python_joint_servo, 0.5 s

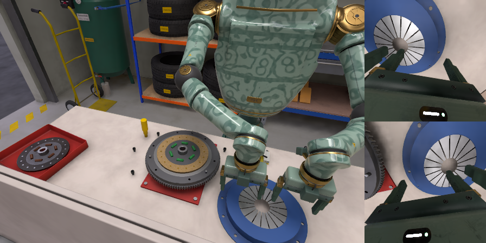R joints 68 3 -84 59 94 -94 85, 507 5 81, 0 5 -100, 0 100 5, 102. L joints 47 21 -48 80 85 -118 78, 504 159 85, 0 -5 -100, 1 100 -5, 102. Torso joints 401. Base. Camera 926 -40 642, -75 -27 -60, -33 95 -1
right.servo_j([1.189, 0.047, -1.457, 1.033, 1.646, -1.640, 1.484])
right.gripper.move(0.102)
left.servo_j([0.825, 0.365, -0.841, 1.390, 1.487, -2.060, 1.361])
left.gripper.move(0.102)
torso.move(0.401)
base.move(0.000, 0.000, 0.000)

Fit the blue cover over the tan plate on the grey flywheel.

right.servo_j([1.166, 0.035, -1.462, 1.003, 1.613, -1.604, 1.457])
left.servo_j([0.808, 0.350, -0.846, 1.363, 1.437, -2.010, 1.326])
